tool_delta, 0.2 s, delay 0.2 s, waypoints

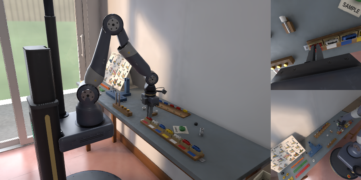R 89 517 1075, 0 100 0, 55 0 -84, 7. Base. Camera 570, 1 32 95, 100 -2 0

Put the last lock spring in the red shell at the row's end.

R500500502500500498510 B500500500
